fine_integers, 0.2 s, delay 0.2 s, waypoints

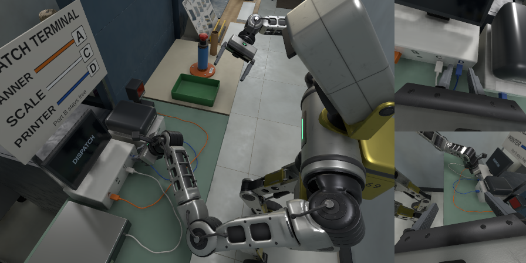R 361 -281 266, 22 84 -49, 91 0 42, 110. L 620 74 78, 71 0 -70, 0 -100 0, 34. Base. Camera 279 437 778, 18 -60 -78, -96 -29 0
36149,-28091,26646,-14885,-18941,-13017,11000,61993,7399,7804,-28950,-59,-12155,3386,0,0,0

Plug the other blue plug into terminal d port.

36156,-28016,26658,-14887,-18940,-13016,11000,57268,7441,12943,-28935,25,-12089,6903,16,-1,0
